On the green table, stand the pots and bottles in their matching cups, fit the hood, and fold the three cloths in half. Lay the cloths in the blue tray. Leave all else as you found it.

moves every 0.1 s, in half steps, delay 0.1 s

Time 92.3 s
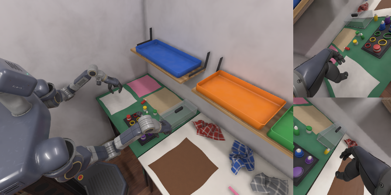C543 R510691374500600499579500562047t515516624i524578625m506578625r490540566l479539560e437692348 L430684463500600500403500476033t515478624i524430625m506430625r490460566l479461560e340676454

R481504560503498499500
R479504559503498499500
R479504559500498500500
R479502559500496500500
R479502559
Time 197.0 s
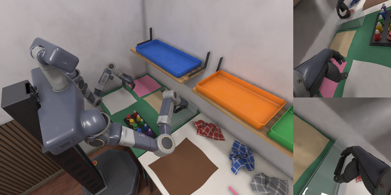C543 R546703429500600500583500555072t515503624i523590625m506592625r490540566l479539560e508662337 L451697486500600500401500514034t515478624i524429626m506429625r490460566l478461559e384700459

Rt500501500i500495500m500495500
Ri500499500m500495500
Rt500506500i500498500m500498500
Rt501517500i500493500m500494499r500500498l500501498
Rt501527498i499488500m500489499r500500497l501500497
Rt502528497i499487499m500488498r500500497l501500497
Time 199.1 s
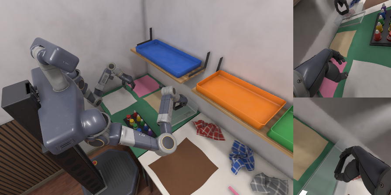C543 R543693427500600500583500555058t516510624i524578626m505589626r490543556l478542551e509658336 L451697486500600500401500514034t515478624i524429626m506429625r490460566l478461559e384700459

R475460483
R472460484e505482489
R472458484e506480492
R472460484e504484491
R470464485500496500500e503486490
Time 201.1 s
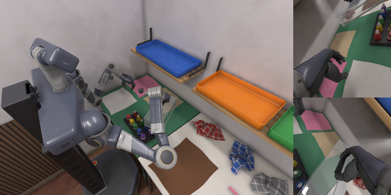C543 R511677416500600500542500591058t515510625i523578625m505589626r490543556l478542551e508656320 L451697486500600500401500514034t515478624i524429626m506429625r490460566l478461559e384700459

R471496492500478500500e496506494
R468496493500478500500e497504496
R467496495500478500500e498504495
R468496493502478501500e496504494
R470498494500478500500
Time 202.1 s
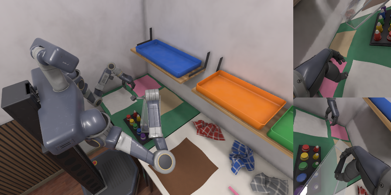C543 R495677413500600500500500600058t515510625i523578625m505589626r490543556l478542551e506659317 L451697486500600500401500514034t515478624i524429626m506429625r490460566l478461559e384700459

R467496495500478500500t499524496m503481496
R467496495500478500500
R470498494500478500500
R470498494500478500500
R470496494500478500500e503498504
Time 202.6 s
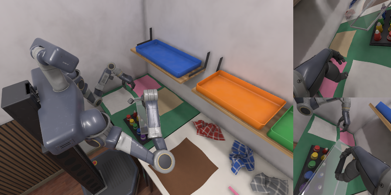C543 R487677411500600500479500598058t513510624i523578625m507589626r490543556l478542551e505660318 L451697486500600500401500514034t515478624i524429626m506429625r490460566l478461559e384700459

R471496495500480500500e503496504
R471498495500480500500e502500505
R471498495500482500500t502524497e503502508
R475498496500482500500e504504506
R478496495500484500500e503500508
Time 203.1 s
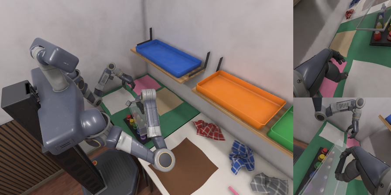C543 R479677410500600500460500592058t513510624i523577625m507589625r490543556l478542551e506660320 L451697486500600500401500514034t515478624i524429626m506429625r490460566l478461559e384700459

R479496496500486500500e503500508
R479498496500486500500e503500508
R482498495500488500500
R484500496500490500500t503525497m500481497
R486502497500492500500
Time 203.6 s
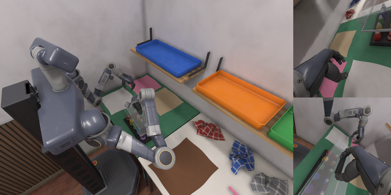C543 R474677409500600500449500586058t514510624i523577625m507589625r490543556l478542551e506660322 L451697486500600500401500514034t515478624i524429626m506429625r490460566l478461559e384700459

R490504497500494500500
R495506497500496500500
R496506498
R496504498
hold
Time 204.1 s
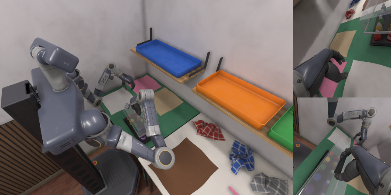C543 R472679409500600500445500583058t516510625i523578625m506589626r490543556l478542551e506662322 L451697486500600500401500514034t515478624i524429626m506429625r490460566l478461559e384700459

R498498499
hold
hold
R499498497500498500500t500524496
hold
R499498497502496501500
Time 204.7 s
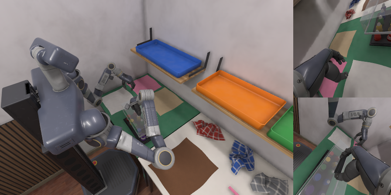C543 R472679409500600500444500583058t516510625i523578625m506589626r490543556l478542551e506662322 L451697486500600500401500514034t515478624i524429626m506429625r490460566l478461559e384700459

R499500497502494501500
R500502496500494500500
R498504495501494498500
R498506495503494499500
R497510496
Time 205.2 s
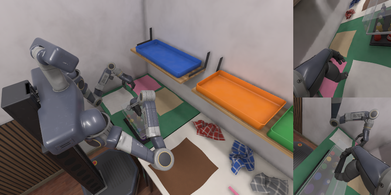C543 R473681408500600501440499580058t515510625i523578625m506589626r490543556l478542551e505663322 L451697486500600500401500514034t515478624i524429626m506429625r490460566l478461559e384700459

R499516497500498500500
R498518499
R498518499
R498518499
R499516497
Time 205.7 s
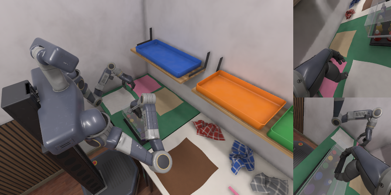C543 R473686408500600501439499579058t515510625i523578625m506589626r490543556l478542551e503667320 L451697486500600500401500514034t515478624i524429626m506429625r490460566l478461559e384700459

R497518496
R498518499e496506494
R498514499e496504496
R498512499e496506496
R498512499t499524496
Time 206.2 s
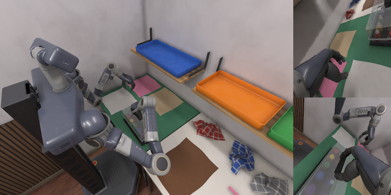C543 R473691408500600501439499579058t515510625i523578625m506589626r490543556l478542551e501670319 L451697486500600500401500514034t515478624i524429626m506429625r490460566l478461559e384700459

R498510499
R498506499
R498504499
R498502499
hold
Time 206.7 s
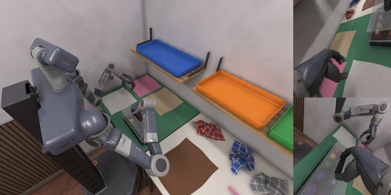C543 R473694408500600501439499579058t514510624i523578625m506589626r490543556l478542551e499671318 L451697486500600500401500514034t515478624i524429626m506429625r490460566l478461559e384700459

hold
hold
R499498497
R499500497
R496502498500502500500
R496504498
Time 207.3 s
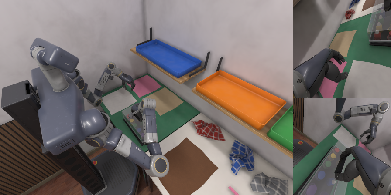C543 R473695408500600501439499579058t514510624i523578625m506589626r490543556l478542551e499672318 L451697486500600500401500514034t515478624i524429626m506429625r490460566l478461559e384700459

R496504498502502501500
R498504499
R499506497500502500500t502524496m501481496
R498506499
R498506499
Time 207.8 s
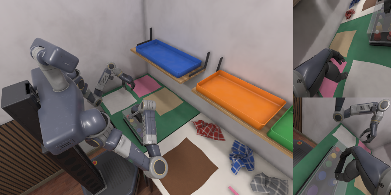C543 R472697408499600501441498581058t514510624i523578625m506589626r490543556l478542551e498673317 L451697486500600500401500514034t515478624i524429626m506429625r490460566l478461559e384700459

R498508499
R498508499
R498506499
R499504497
R499502497
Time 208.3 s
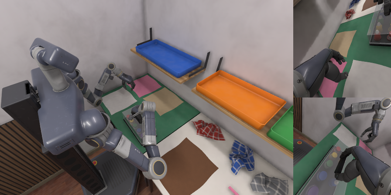C543 R472700408499600501441499580058t515510624i523578625m506589625r490543556l478542551e496675316 L451697486500600500401500514034t515478624i524429626m506429625r490460566l478461559e384700459

R498502499
R498502499
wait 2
R498500499
R498502499
R498504499
R498506499
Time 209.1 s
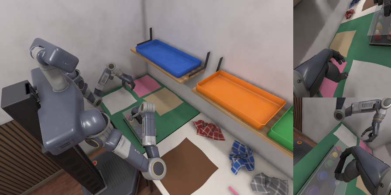C543 R472701408499600502441498580058t515510624i523578625m506589625r490543556l478542551e496675316 L451697486500600500401500514034t515478624i524429626m506429625r490460566l478461559e384700459

R498508499
R501510498
R501510498
hold
hold
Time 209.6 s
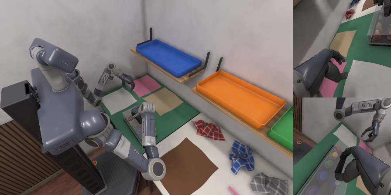C543 R472701408499600502441498580058t515510624i523577625m506589625r490543556l478542551e495676316 L451697486500600500401501514034t515478624i524429626m506429625r490460566l478461559e384700459

Rt500512499i499498500m501491499
R498506499t500501500i500500501m500500501
R498502499t500499500i500502500m500501500
R501498498t500498500i500503500m500502500
Rt500497500i500505500m500503500
Rt500492500i499513500m500507500r500499502l500499501
Rt500487500i499521499m500513500r500497503l501497503
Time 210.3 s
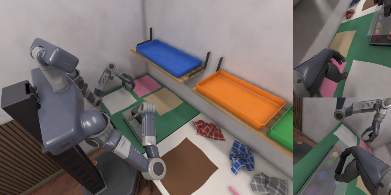C543 R472701408499600501440499580064t515507624i524580625m506592625r490543556l478542551e496676316 L451697486500600500401500514034t515478624i524429626m506429625r490460566l478461559e385700459

Rt500490500i499521498m500509500r500498506l500499504
Rt500495500i500512499m500502500r500499504l501498504
Ri501500500m500495500l501499505
R496498498i501495501r500500502
R496496498r500500502l500500503 L498500499502498501500
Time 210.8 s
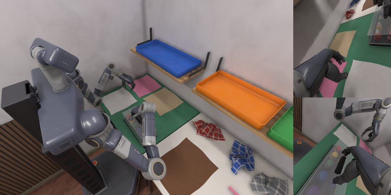C543 R472701408499600501441499581092t515495624i523603625m506601625r490540561l479539556e496676316 L451697486500600500401500514034t515478624i524429626m506429625r490460566l478461559e384700459

R498492499r500500502 L498500499502496501500
R498486499r500500502 L500500500500496500500
R498480499i500499500r500500502 L500500500500494500500
R498474499t500501500r500500502 L500502500500492500500
R498470499e517480506 L500502500500490500500
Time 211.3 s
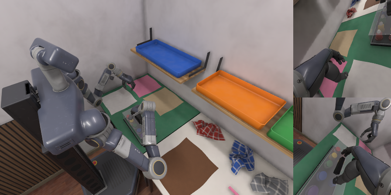C543 R472698408499600501441498581088t515495624i524598625m506598625r490540565l478539559e497674317 L451697486500600500401500511034t515478624i524429626m506429625r490460566l478461559e384700459

R499468506500506500500 L502502501500488500500
R500472513500512500500 L502502501500488500500
R501482521500518500500 L502502501500486500500
R501492525500524500500 L501502503501482498500
R502498528500526500500 L503504504501480498500
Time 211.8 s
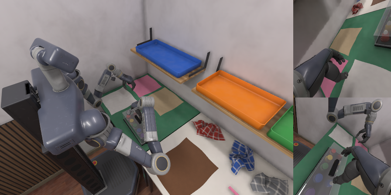C543 R473691411499600501448499585087t515496624i524598625m506598625r490540566l478539559e501670320 L452698487500600500400500499034t515478624i524429626m506429625r490460566l478461559e384701457

R502500528500526500500 L504504502500480500500e495502493
R502500528500524500500 L504504502500480500500
R500500527500524500500 L503504504500478500500
R500500527500526500500 L503504504500478500500
R503500526500526500500 L503504504500478500500
